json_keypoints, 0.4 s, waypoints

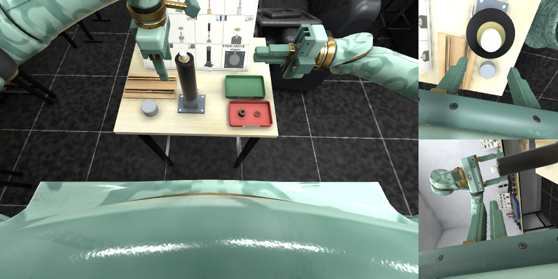R 461 -118 1027, 1 100 -1, -1 -1 -100, 7. L 478 116 976, 0 0 -100, -100 2 0, 63. Base. Head 0 69. Camera 132 0 1321, 36 0 -93, 0 -100 0
{"right": {"points": [460.3, -237.7, 1027.9, 461.0, -117.6, 1040.5, 460.8, -117.8, 1013.5]}, "left": {"points": [477.4, 116.3, 1096.0, 436.1, 117.2, 976.0, 519.0, 115.4, 976.1]}, "base": [0.0, 0.0, 0.000], "head": [0.001, 1.198]}

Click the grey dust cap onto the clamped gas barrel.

{"right": {"points": [460.4, -237.8, 1027.9, 461.0, -117.7, 1041.3, 460.9, -117.9, 1012.8]}, "left": {"points": [461.0, 208.4, 963.2, 419.6, 210.4, 843.2, 502.6, 208.5, 843.2]}, "base": [-0.2, 0.2, 0.000]}
